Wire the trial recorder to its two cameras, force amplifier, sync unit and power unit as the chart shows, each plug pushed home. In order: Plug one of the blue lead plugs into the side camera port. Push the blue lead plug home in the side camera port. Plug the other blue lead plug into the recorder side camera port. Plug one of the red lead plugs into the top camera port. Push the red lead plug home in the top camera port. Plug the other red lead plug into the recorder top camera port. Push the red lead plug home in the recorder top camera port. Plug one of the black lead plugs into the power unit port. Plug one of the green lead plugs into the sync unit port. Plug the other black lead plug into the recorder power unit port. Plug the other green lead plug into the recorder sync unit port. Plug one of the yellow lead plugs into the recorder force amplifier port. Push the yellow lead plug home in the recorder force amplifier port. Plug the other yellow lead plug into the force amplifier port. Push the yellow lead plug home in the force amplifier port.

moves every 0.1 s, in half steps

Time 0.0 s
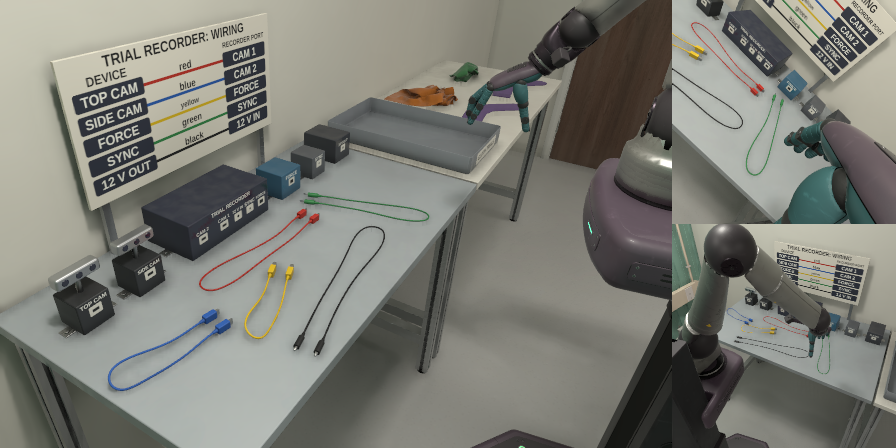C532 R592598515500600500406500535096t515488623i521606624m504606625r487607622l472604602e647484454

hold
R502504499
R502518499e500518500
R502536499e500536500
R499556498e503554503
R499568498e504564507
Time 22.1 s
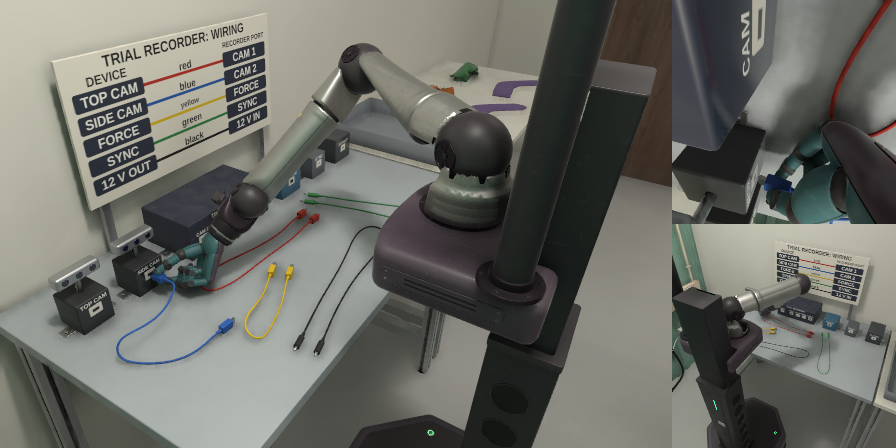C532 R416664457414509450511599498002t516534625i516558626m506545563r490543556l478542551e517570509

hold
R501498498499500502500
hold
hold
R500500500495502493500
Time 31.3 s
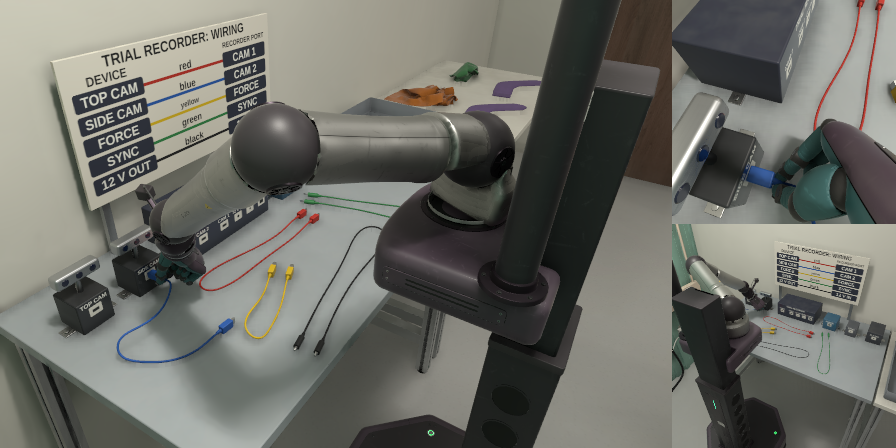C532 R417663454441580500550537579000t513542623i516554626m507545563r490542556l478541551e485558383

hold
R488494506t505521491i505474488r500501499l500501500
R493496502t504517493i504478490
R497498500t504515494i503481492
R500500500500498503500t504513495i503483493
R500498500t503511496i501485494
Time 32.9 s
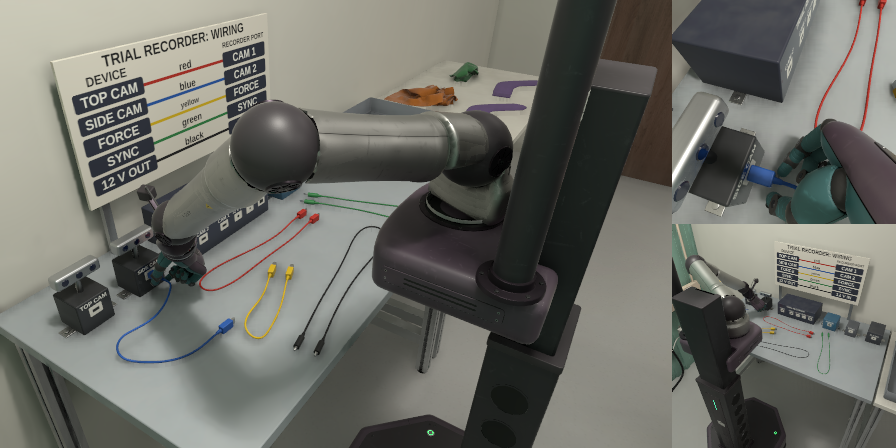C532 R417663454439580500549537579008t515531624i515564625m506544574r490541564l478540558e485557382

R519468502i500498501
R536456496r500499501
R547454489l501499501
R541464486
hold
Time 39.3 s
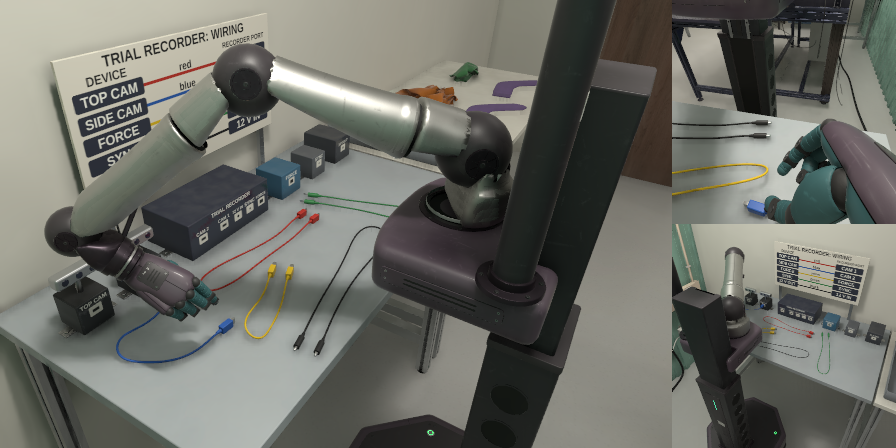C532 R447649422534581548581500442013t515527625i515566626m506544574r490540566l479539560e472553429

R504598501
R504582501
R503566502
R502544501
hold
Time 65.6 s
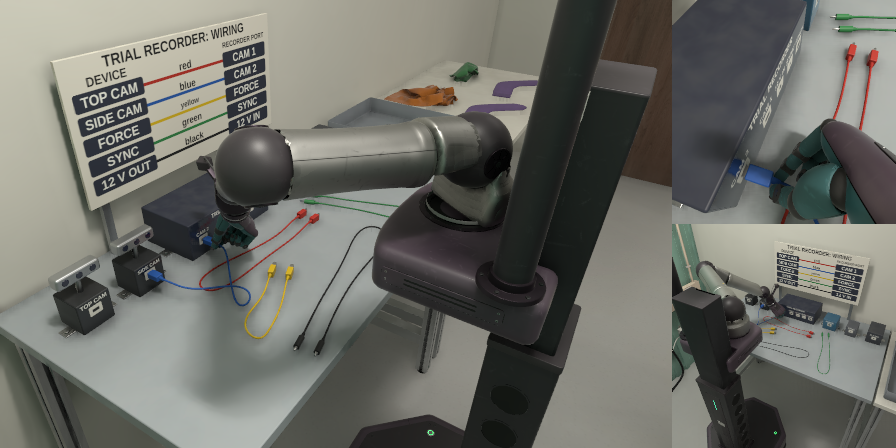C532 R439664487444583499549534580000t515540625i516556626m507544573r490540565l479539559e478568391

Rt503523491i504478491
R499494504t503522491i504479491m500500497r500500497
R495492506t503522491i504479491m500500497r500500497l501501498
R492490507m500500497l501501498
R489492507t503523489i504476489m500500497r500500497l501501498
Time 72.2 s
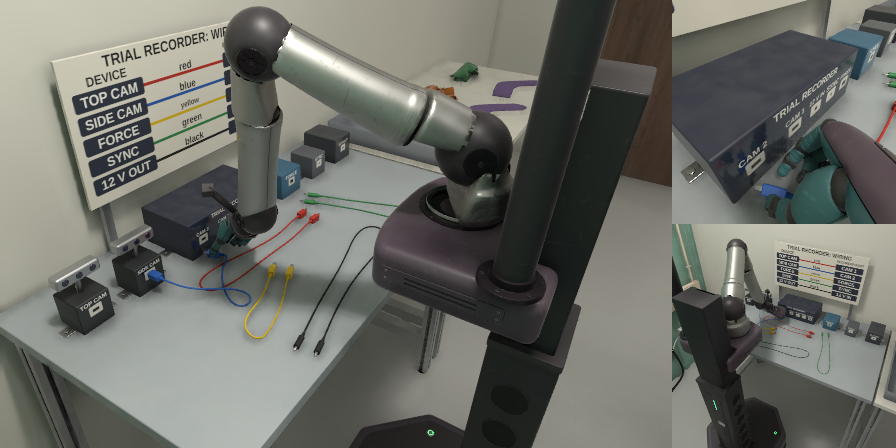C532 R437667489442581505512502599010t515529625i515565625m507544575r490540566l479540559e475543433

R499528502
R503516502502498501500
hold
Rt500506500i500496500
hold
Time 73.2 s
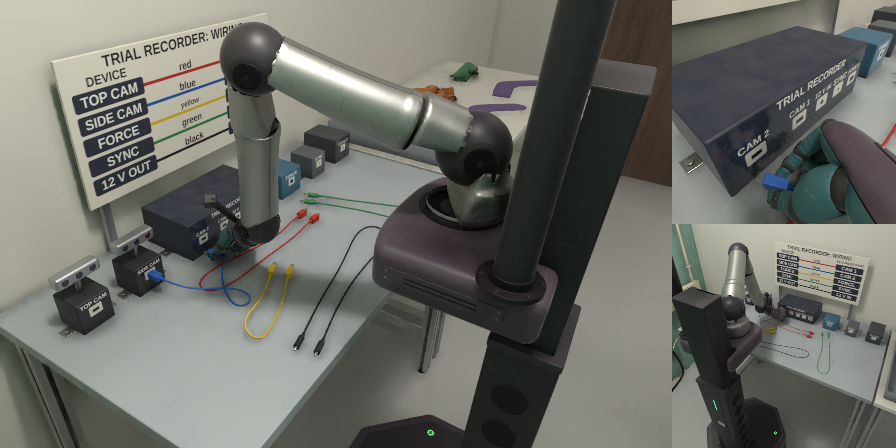C532 R437671489441581505509500600001t515536625i515560626m507544575r490540566l479540559e474547434

Rt502517493i503483493r500500497l500500497
Rt502518493i503482493m500500497l501500497
Rt502518493m500500497r500500497
Rm500500497r500500497l501501498
Rm500500497l500500498
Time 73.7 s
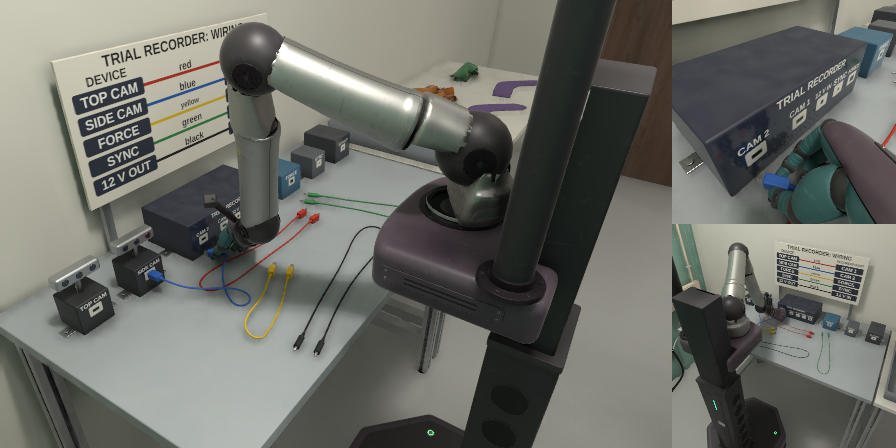C532 R437671489441581505509500600000t515537624i516559625m507544570r490540562l479540556e474547434

Rm500500497r500500497l500500498
Rm500500497l500500498
hold
R503496500497500500500m500500497r500501497l500501498
R507486498488502499500
R514478495478506498500
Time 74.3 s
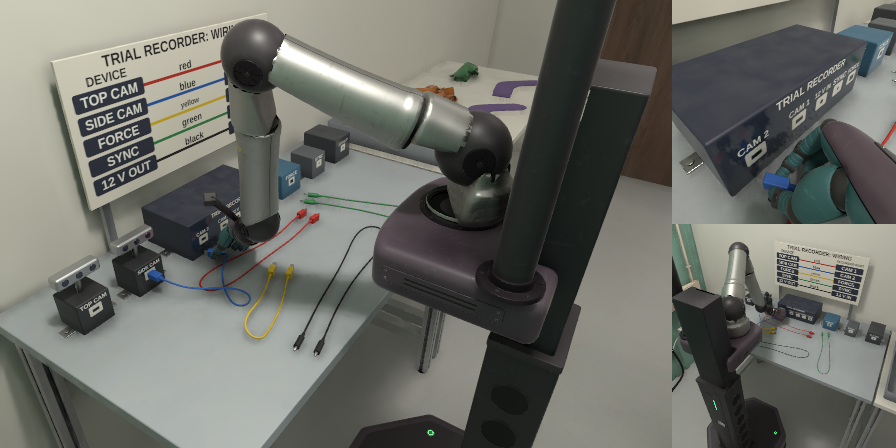C532 R437670488442581503510503599000t515537624i516559625m507544565r490541557l478541552e474546435

R517474495467510497500m500501498r499501499l500501499
R517474498460512496500
R514476498454512497500
R513480500453512499500i503482493r500502499
R512482501453514499500e556452600
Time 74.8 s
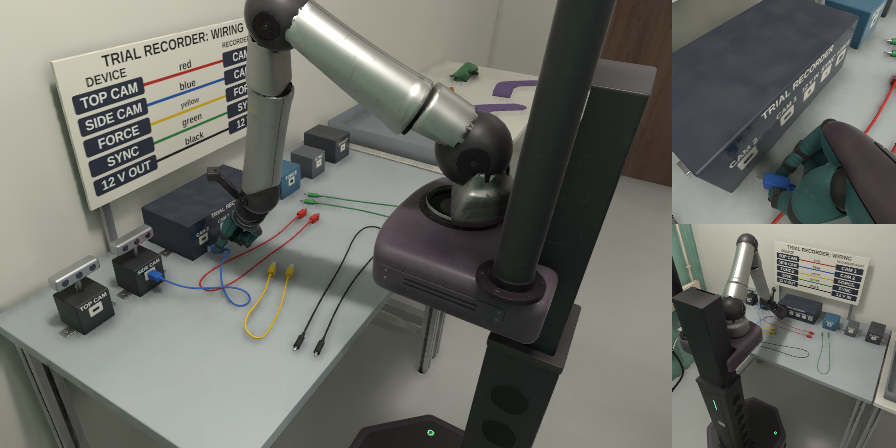C532 R440666487442581486518529594000t515537624i516559625m507545563r490543556l478542551e481534447

R512484501452514500500e560462605
R509486502453514501500e563470608
R507488501452514503500e563480605
R506488502454516504500e562488599
R506490502452516506500
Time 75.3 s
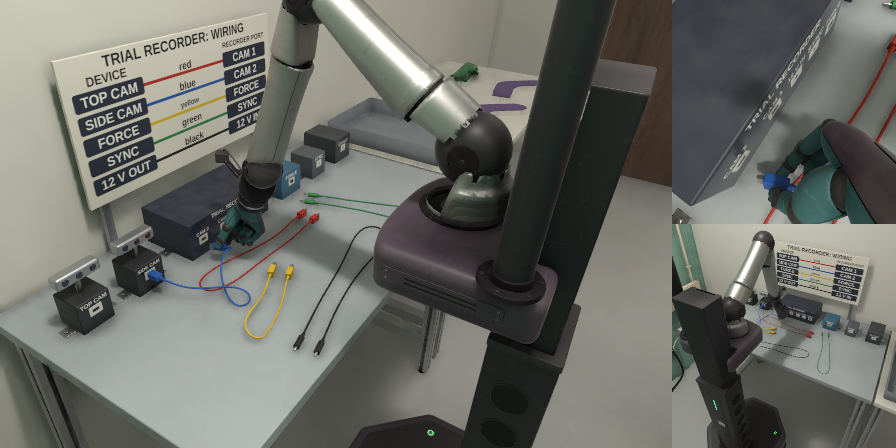C532 R441664486439573468527557578000t515537624i516559625m507545563r490543556l478542551e492529466

R506490502454518507500
R506492502454518510500
R507494501454518510500
R509496502456520511500
R507496501456520511500
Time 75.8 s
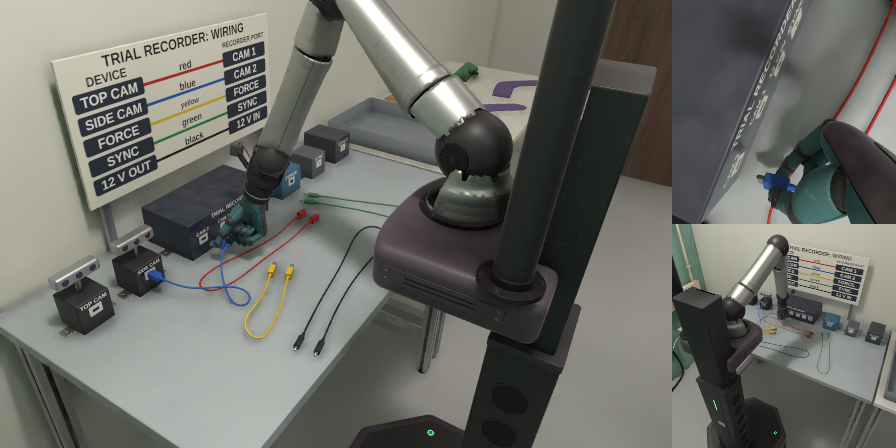C532 R441662486431557456531579553000t515537624i516559625m507545563r490543556l478542551e503530482

R507498501456520514500e566534582
R504498501456520514500
R504498501458522515500
R503498502459522516500
R503500500459522516500e573556575
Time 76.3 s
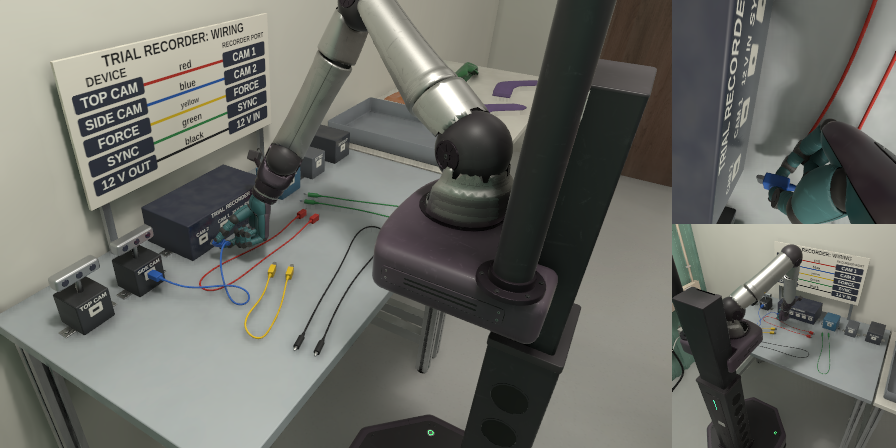C532 R441661486420537454529593524000t515537624i516559625m507545563r490543556l478542551e515537496

R503502500460522519500
R503502500460524519500
R502502501461524520500
R496504502464524520500
R492506504468520518500
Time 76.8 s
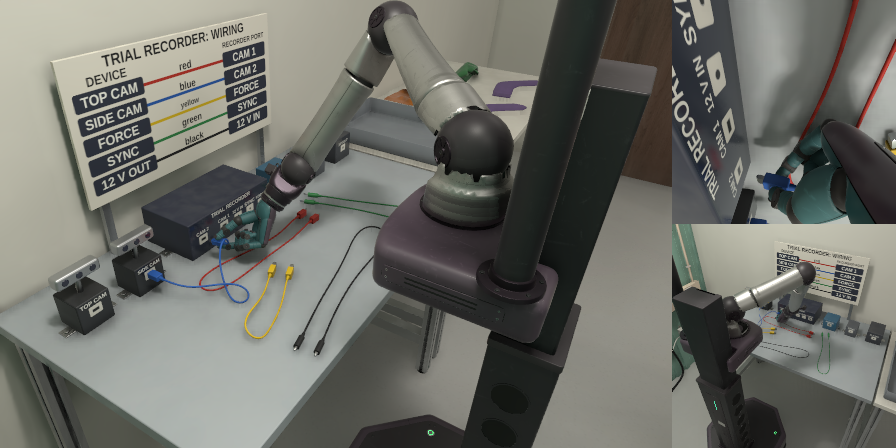C532 R441661487410517459519598497000t515537624i516559625m507545563r490543556l478542551e530550510

R488510506476516514500
R491508505485510509500
R495504503492506504500
hold
hold
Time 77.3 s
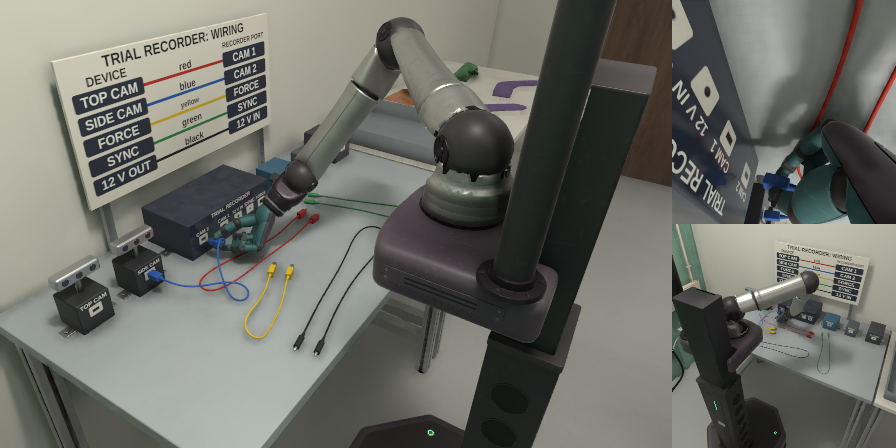C532 R439662488407507465513598485000t515537624i516559625m507545563r490543556l478542551e535558513

hold
R496502502499498502500
R491502505497496500500
R487502507496494499500
R487502507497494498500
hold
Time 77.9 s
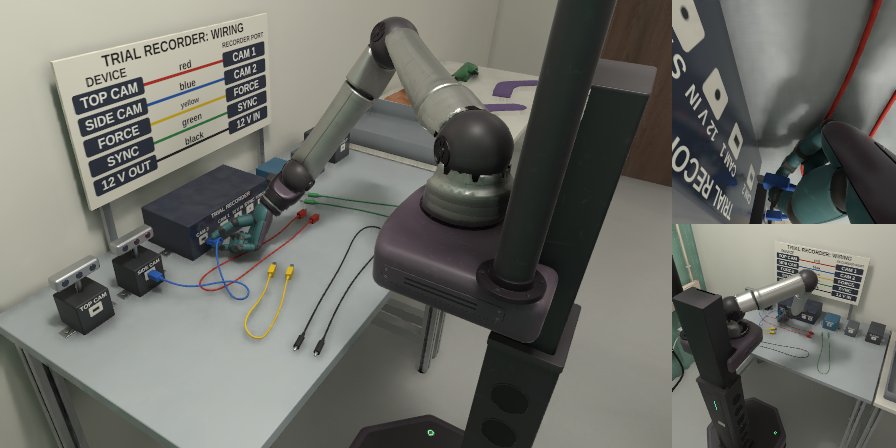C532 R437663489407506463513598484000t515537624i516559625m507545563r490543556l478542551e531558512

hold
hold
hold
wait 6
R498498499501500498500
R497498500
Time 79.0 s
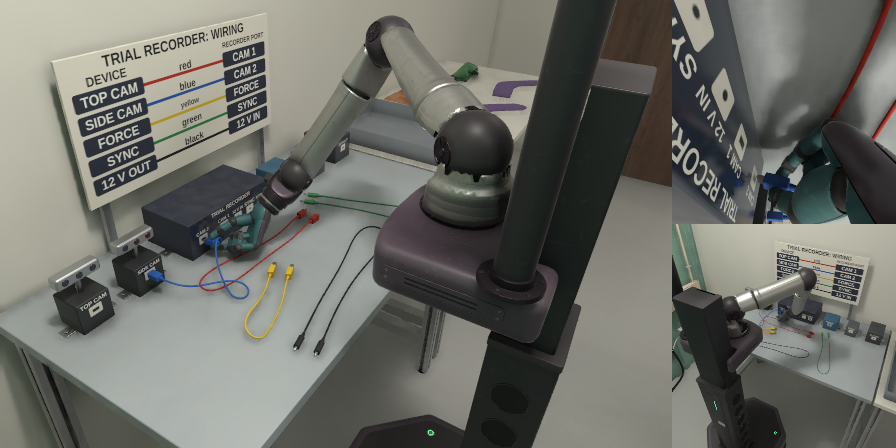C532 R437663489408507462514598484000t515537624i516559625m507545563r490543556l478542551e529557512

hold
R496498502
R496498502t501516494
R495498503
R495498503
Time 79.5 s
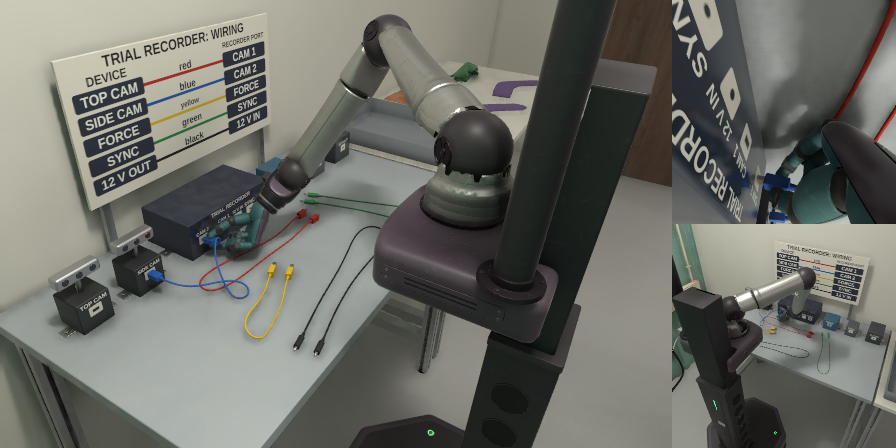C532 R436663490408508462515598484000t514537624i516559625m507545563r490543556l478542551e528557511

R495498503
hold
hold
hold
R493498502498500499500t504524490i505474488
R492498504496500499500t505527488i506471486
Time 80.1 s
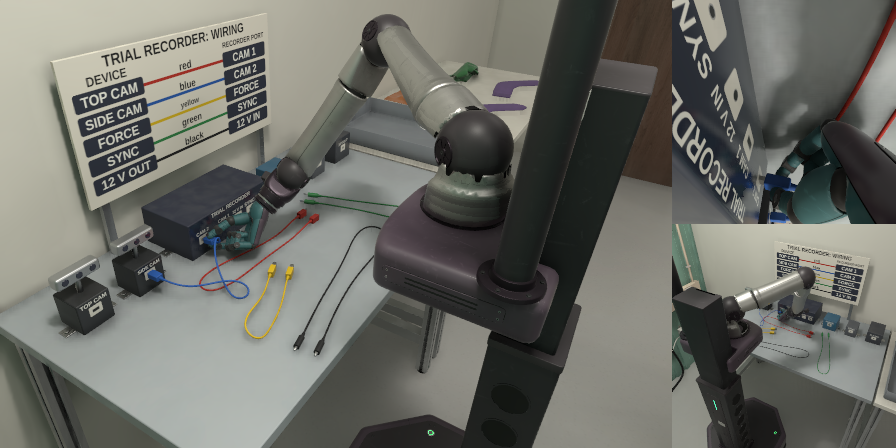C532 R435663490408508461515597483000t514537624i516559625m507545563r490543556l478542551e527556511

R489498504492500497500t505528487i506471485
R489498507492500497500
R487498507492500497500t506527488i506470485
R487496507495502496500t507527488
R488496506497502498500
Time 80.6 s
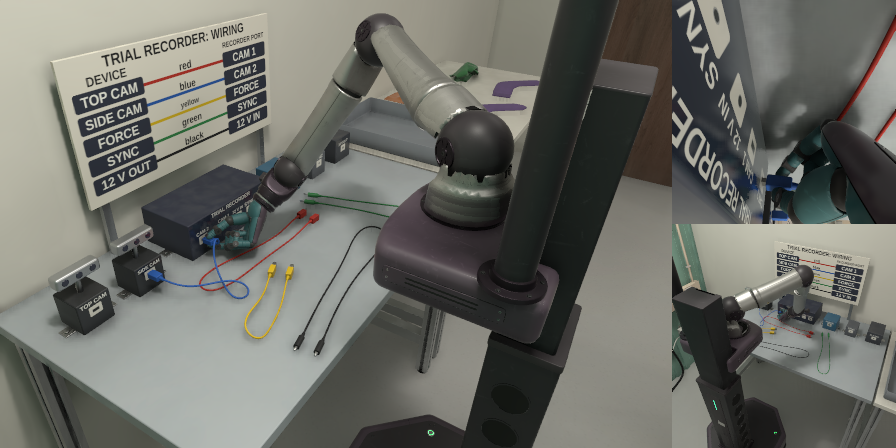C532 R435663491408509461518596479000t512538623i516559625m507545563r490543556l478542551e524556509

hold
hold
hold
R493498502t509526488i506471486
R498498499t507520492i504478490
Rt502507498i501492498
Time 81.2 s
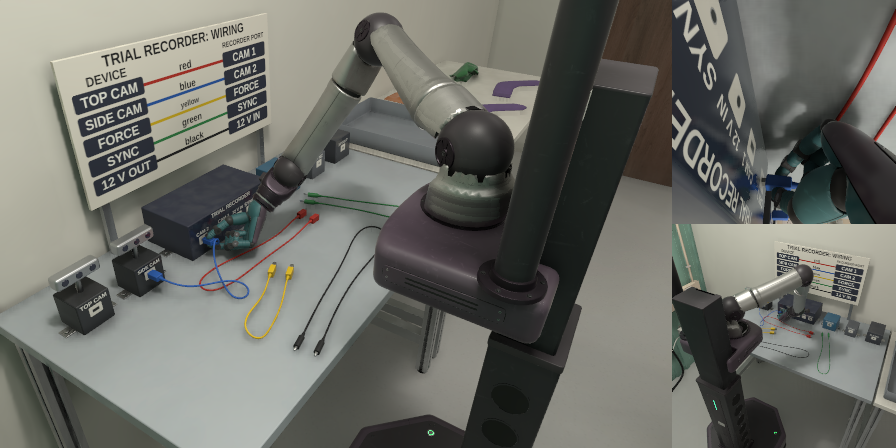C532 R435663490408509461519596478000t513539623i518560625m507545563r490543556l478542551e523556509

Rt499499500i499501500
Rt499496500i497503500
Rt500494500i499504499
Rt502490500i499506499m500498503r500498504l501498502
Rt502492501i499506500m500499503r500499503l500499503
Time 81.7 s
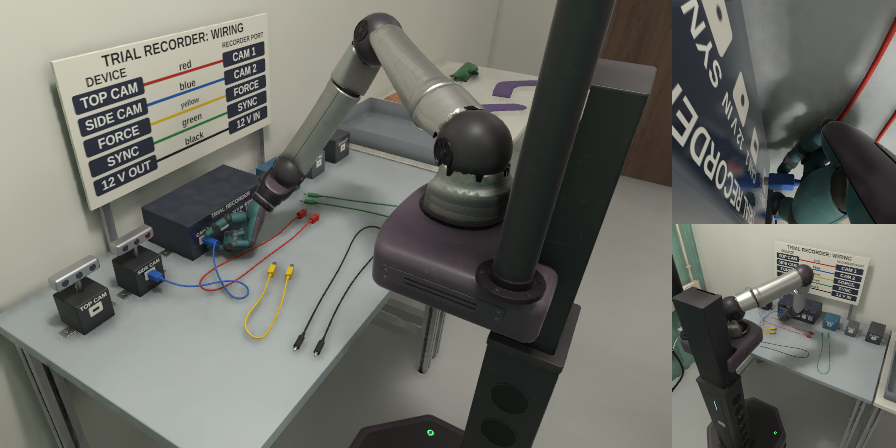C532 R434663491408509461518596478009t512531623i515566625m507544564r490542557l478541552e523556509

Rt503495501i500503500m499499509r500498507l501498506
R504500498503500500500i500499501m499499507r500499504
R507498495515496494500i500498500m500498504l500500503
R512498491529494489500m500500502r500500502l500500502
R514496488541492484500m500501502r500500502l500500502
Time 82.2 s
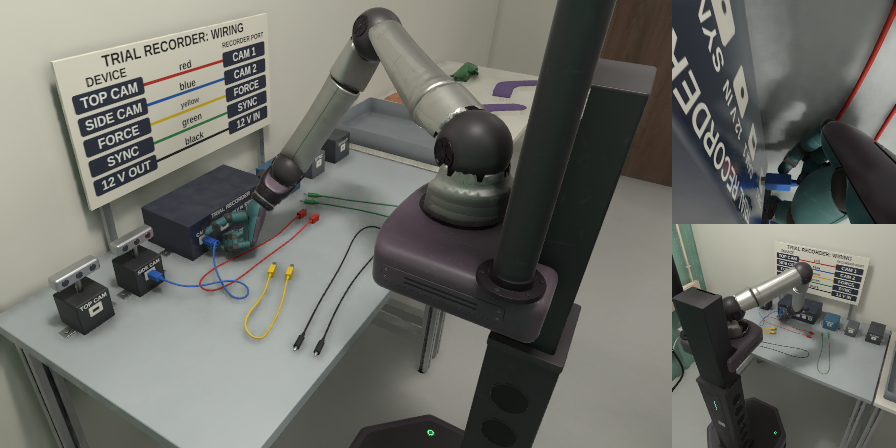C532 R435663490409515460522597487012t515527624i515567625m506542572r490541563l478540558e523553508

R515496487546490480500m500501502r500500502
R515496487547490479500m500501502r500500502
R515496487547490479500
R517496485549490480500r500499501
R515496487549490480500
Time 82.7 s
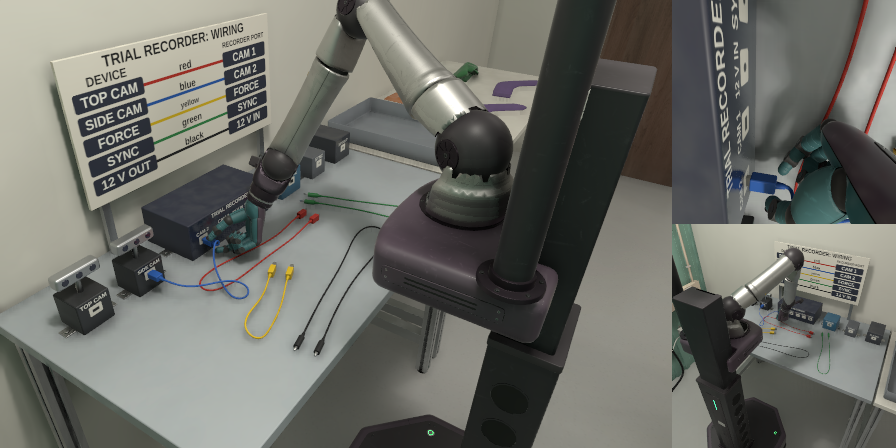C532 R438664488416539463534592519013t515527624i515567625m506543574r490540566l478539559e515541499

R511496489549490480500
R505494491549492480500
R501494493549492480500
R499492494549492480500
R498492496549490480500
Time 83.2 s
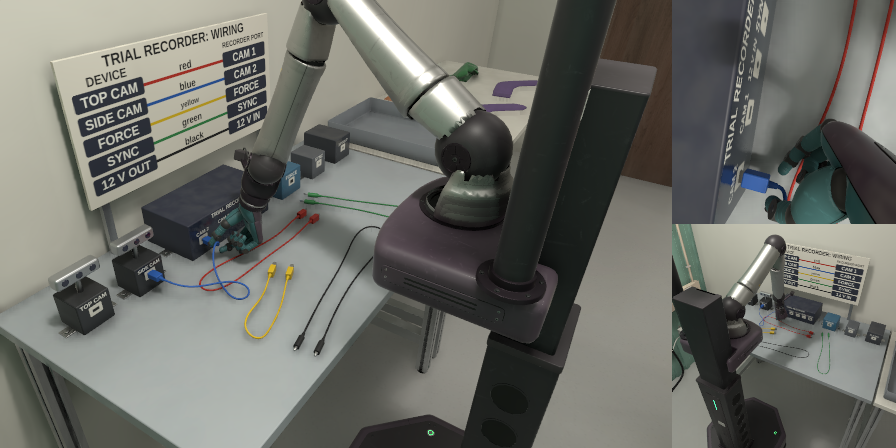C532 R439664486425561474544575549013t515527624i515567625m506544574r490540566l478539559e500531479

R498492496549490480500
R498492496549490480500
R499494494549492480500
R498494493549492480500
R497492495548492481500
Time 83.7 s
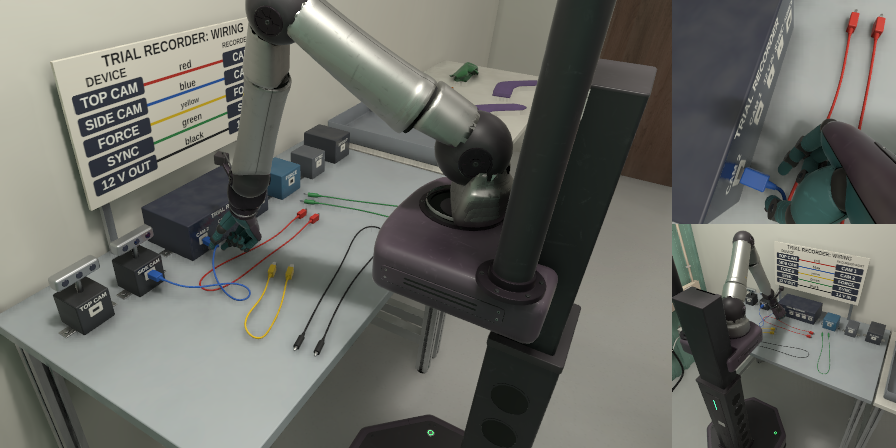C532 R440664486436576492548549572012t515528624i515567625m506544574r490540566l478539559e482531443

R495490496535494487500
hold
hold
Rt500505500i500495500
hold
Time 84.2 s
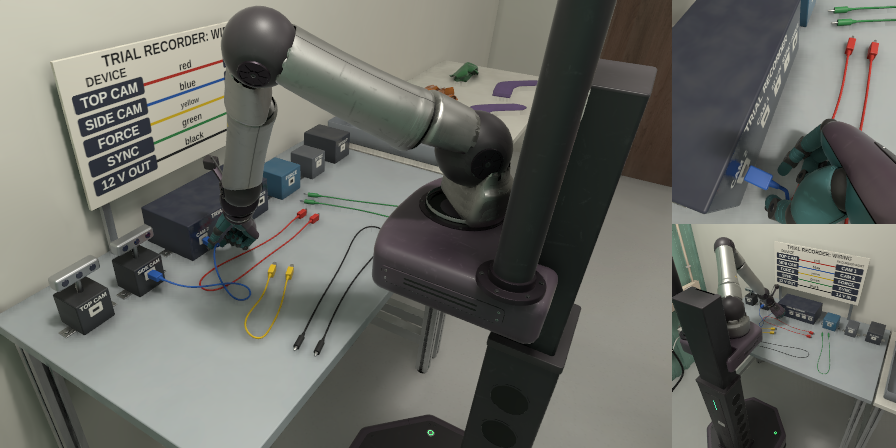C532 R439663486439579500549538579010t515529624i515565625m506544574r490540566l478539559e478539419

R503500500i500495500
Rt500504500i501495500
Rt500504500i501495500
Rt500504500i501495500
Rt500504500i500495500
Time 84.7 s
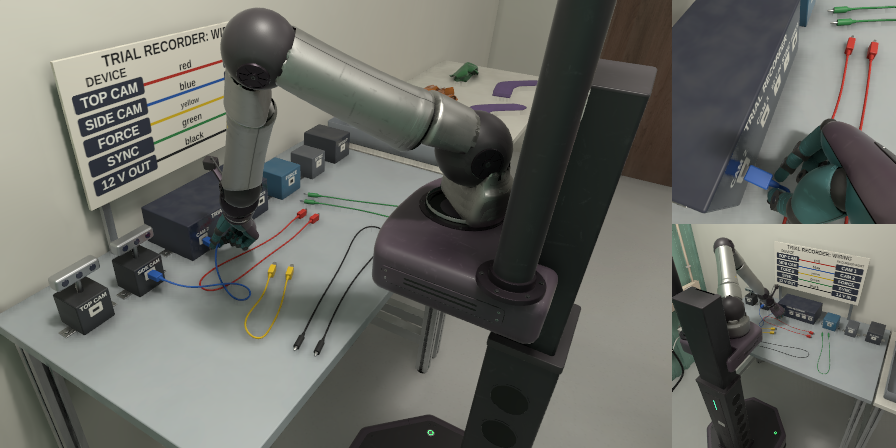C532 R439663486439579500549538579000t515535624i516557626m506544574r490540566l478539559e478540418

Rt500505500i500495500
Rt500505500i501495500
Rt500505500i500499500
Rt500507498i501491498
Rt501519493i503480492m500500497r500501498l501500498
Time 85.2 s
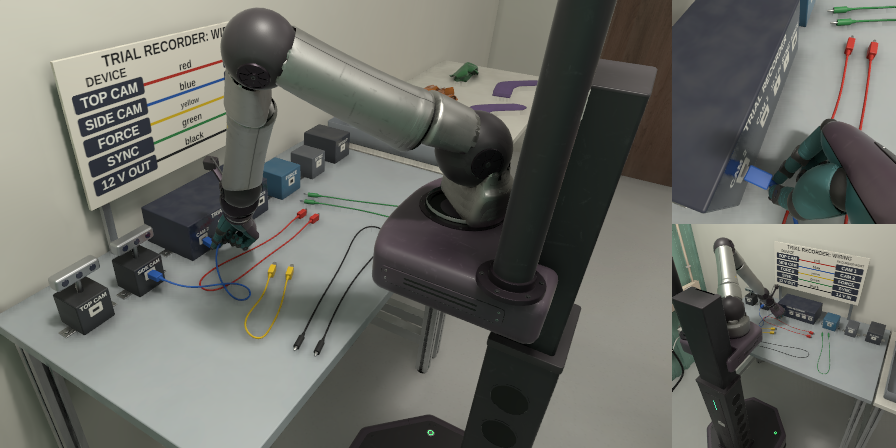C532 R439663486439579500549538579000t515539625i516555626m506544574r490540566l478539559e478540418

Rt503528487i506470486r500500497
Rt503525489i504473487m500500497l501500497
Rt501519492i501480491m500500497r500500497
R496498502t501511496i501488495m500500497r500500497l500500498
R495496503t503511496i502487495m500500497l500500498
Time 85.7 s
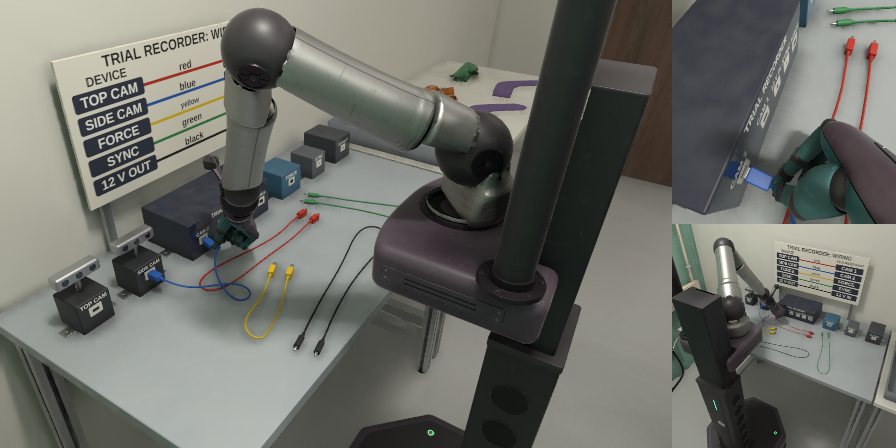C532 R439663486439579500549538579000t513543624i517550625m506544569r490540561l479540555e478540418

R491496505t503511496i502488495m500500497r500501498l500501498
R487496507t503510497i502488496m500500499l500501499
R485494509t504511496i503487495
R483494509t504513495i503486494
R480494512t504514495i503484494
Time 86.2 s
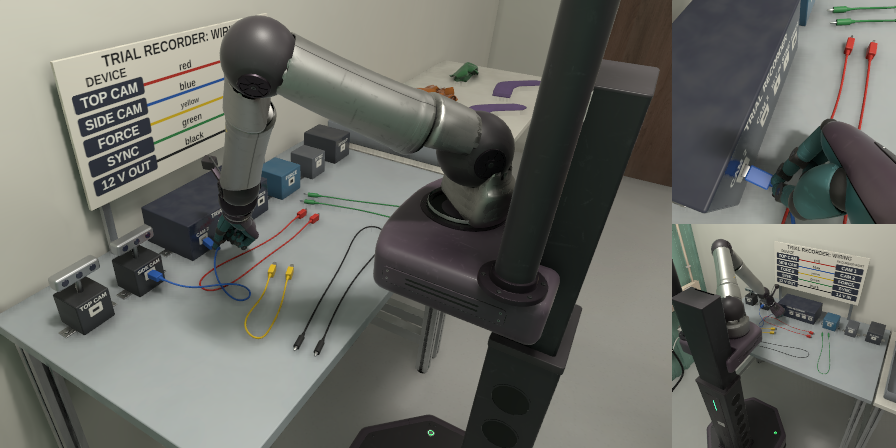C532 R439663486440580499550538578000t513543624i519551626m506544567r490541560l479541554e477542415

R475492516t504515495i502483493
R475494516t504516494i502482492m500500499
R476496514t504514494i503484493r500501499
Rt504509497i502490496r500501500
Rt504506498i501493497m500500501r500500501l500500501
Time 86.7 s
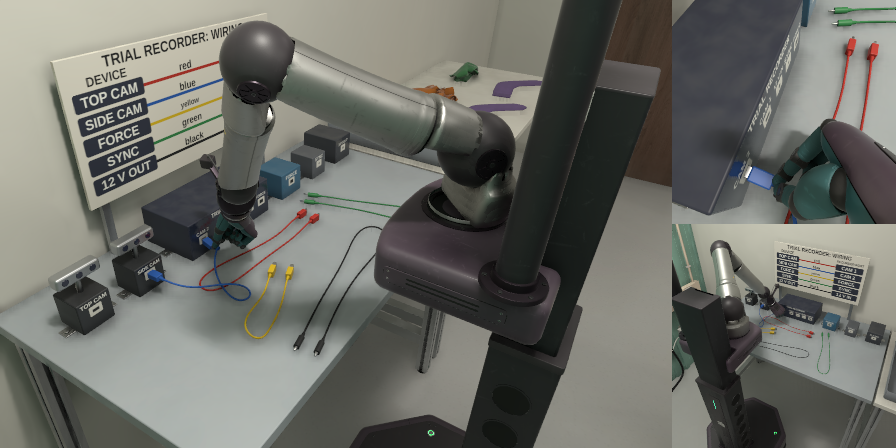C532 R438663487441580499550538578000t512543624i517551626m506544566r490542559l479541554e477543414

R476494514t504502500i501495499
Rt503502499
Ri501495499m500500501
hold
R477496513
R484496510i501496499
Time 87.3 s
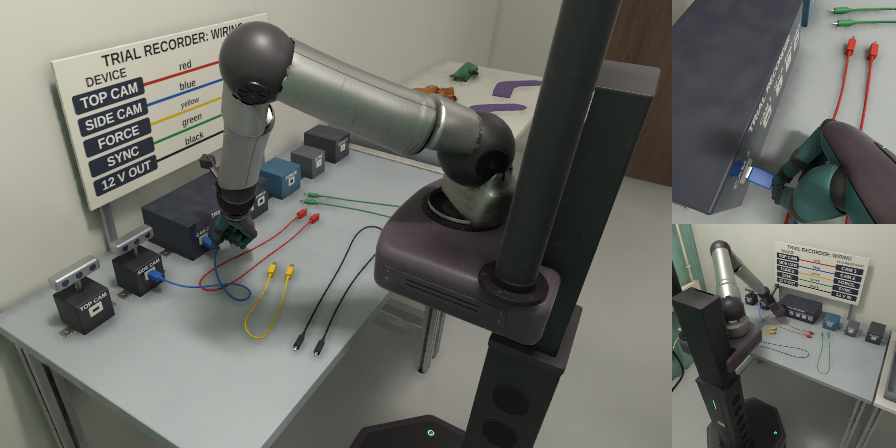C532 R438663486441581499550538578000t513541624i517551625m506544568r490541561l478541555e477543414

R492494504t502503499
R499494502i501497499
R501496498
R503498500t502499500i501501500m500500501r500500501l501499501
Rt502493500i499509501m500500504r500499503l501499503
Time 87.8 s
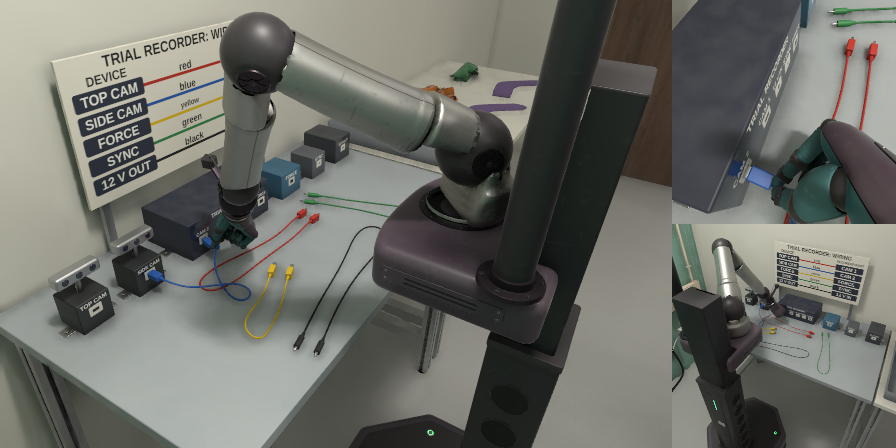C532 R439663486439580500549538578000t513540624i517550625m506544568r490541561l479540555e477541416

Rt502489500i499513501m500500506r500499505l500499504
Ri498516501
R502498501i498518500
Rt500498500i498511498
Ri499506498
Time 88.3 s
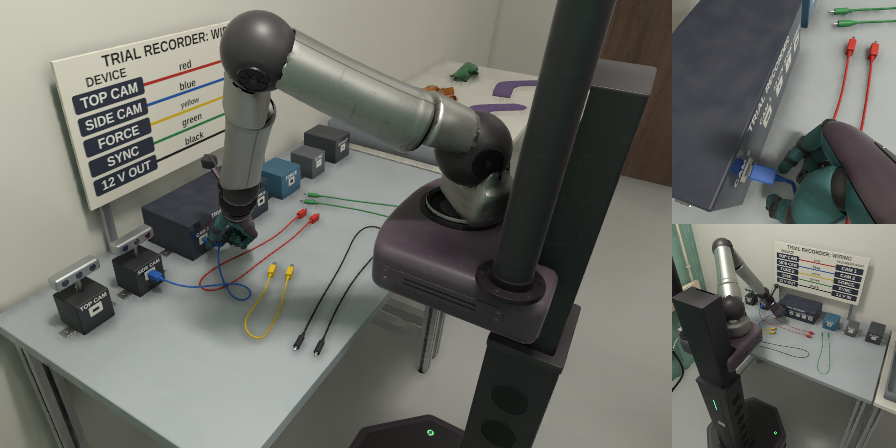C532 R438663486439579500549538579012t515529624i515569625m506544574r490540566l478539559e478540416

Rt500501500i500497499
Ri500496501
Ri500495501
hold
hold
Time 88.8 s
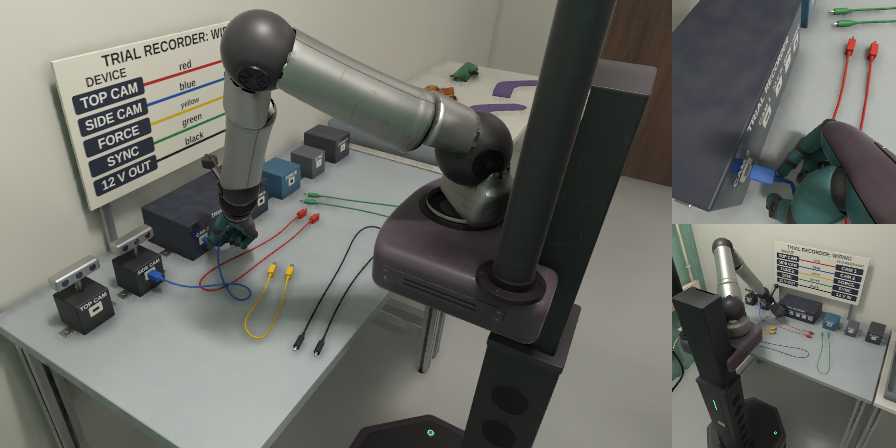C532 R438663486439579500549538579009t515530624i515565626m506544574r490540566l478539559e478540416

hold
hold
hold
R503498502
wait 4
R508502503511500496500t501496500i500505500
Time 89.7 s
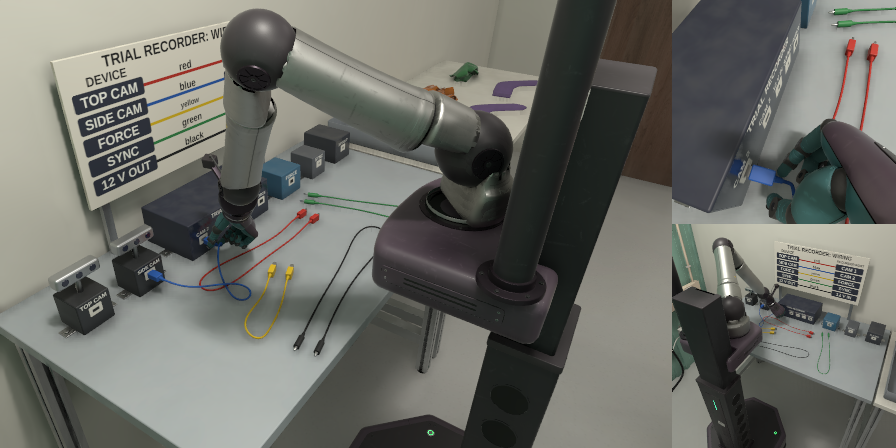C532 R438662486439579500549538579009t515530624i515564625m506544574r490540566l478539559e478540417

R511504506520500490500
R508504503531500486500i500504500
R499502502537502486500
R489500501540502485500
R481500505541502486500
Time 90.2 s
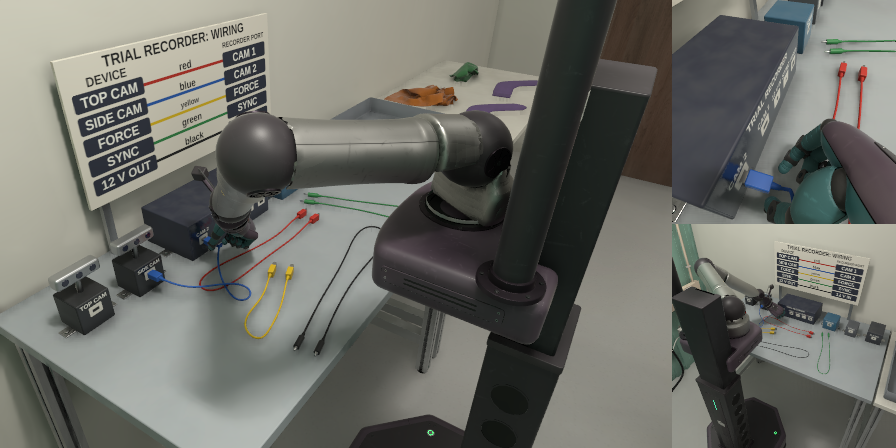C532 R439664488447583517552516584015t515526624i515569626m506544574r490540566l478539559e479563390

R475500509536500490500
R476500512529500492500
R483498509519500495500
R491498505
hold
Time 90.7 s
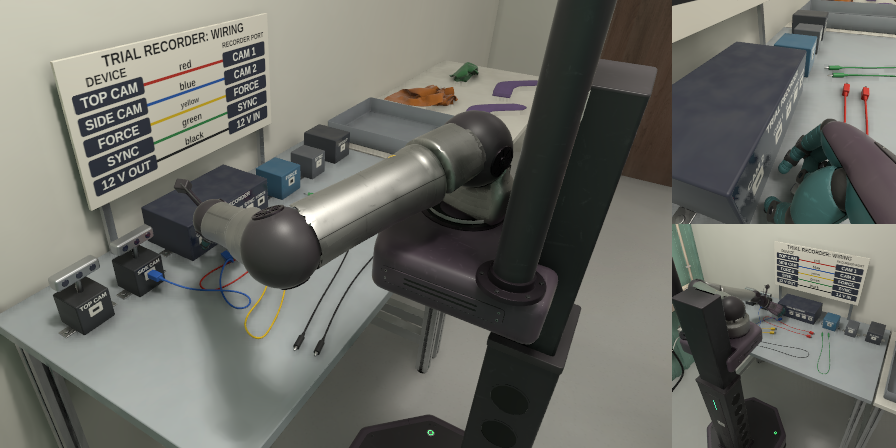C532 R435664490451582530552500585015t515526624i515569626m506544574r490540566l478539559e486588378

Rt500503500i500496500
hold
Rt500503500i500496500
Rt499503500i500496500
Ri500496500
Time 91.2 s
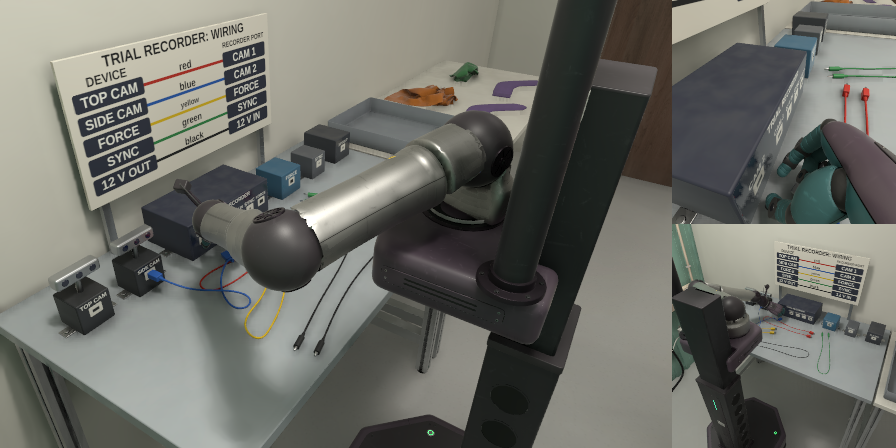C532 R435664490451582531552500585009t515530624i515564626m506544574r490540566l478539559e487589378

Rt499503500i500495500
Ri500495500
Rt500503500i500495500
Ri501495500
Rt501503501i501495500
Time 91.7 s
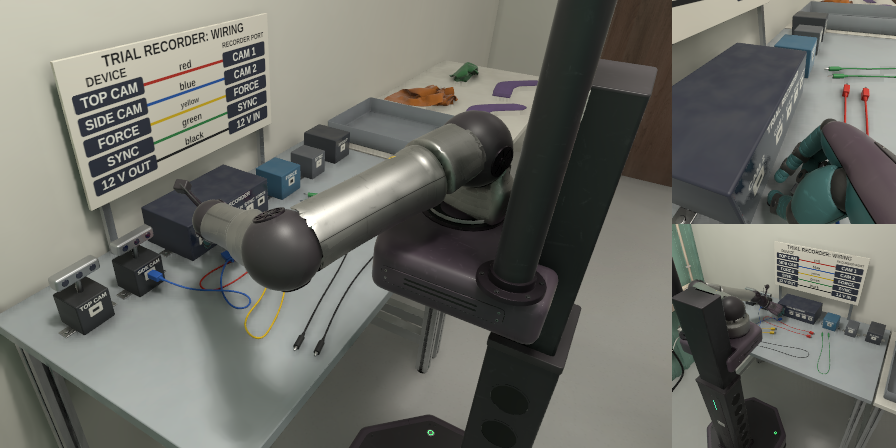C532 R435664490451582531552500585002t515533624i516557626m506544574r490540566l478539559e487589378

Rt500503501i501495500
Rt500504500i500495499
Rt500506500i500496499
Rt500506500
Rt500505500
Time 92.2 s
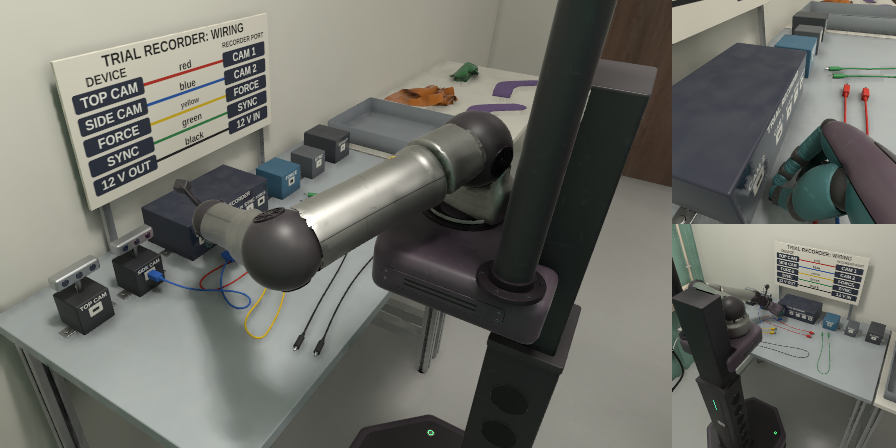C532 R435664490451582531552500585000t515539625i517552625m506544574r490540566l478539559e487589378

R502498501t500503499i500497500
R500494500t501509497i502490497m500500498r500500499l501500499
R500492500t500505498i501494498m500500497r500500497l501500497
R500490500i501495498m500500497
Rt500504499i500498499m500500497
